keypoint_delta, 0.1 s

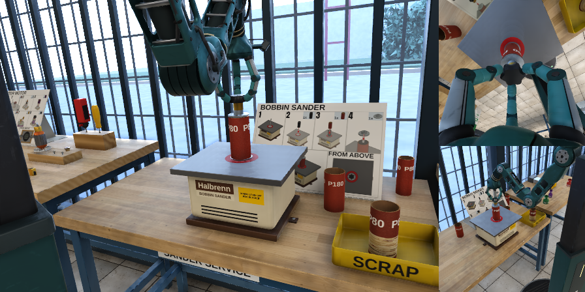R 38 108 852, 0 100 0, -10 0 -99, 41, tips 0 -27 151, 26 15 152, -25 14 151. Base. Camera 1168, -2 27 96, 100 8 0

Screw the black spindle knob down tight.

R500499499499500485500500515t500512495i481489491m517490492 B500500500
